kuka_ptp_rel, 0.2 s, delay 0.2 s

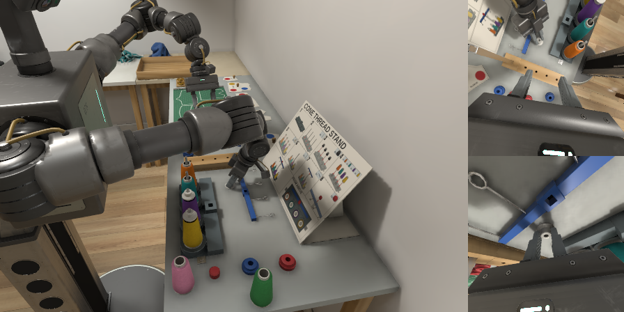R joints 92 -12 -128 64 -42 40 -148, 491 83 21, -35 24 -91, -58 -81 0, 21. L joints 120 54 -110 126 -58 22 -98, 439 232 243, 2 -42 -91, -100 -6 0, 52. Torso joints 697. Base. Camera 291 -661 675, 22 79 -57, 96 -27 1

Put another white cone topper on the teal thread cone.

R: PTP_REL {A1 4.10, A2 2.48, A3 3.21, A4 6.32, A5 -1.38, A6 -0.86, A7 2.54}
R: GRIP(0.0)
L: PTP_REL {A1 0.01, A2 -0.03, A3 0.01, A4 0.02, A5 0.00, A6 -0.01, A7 0.05}
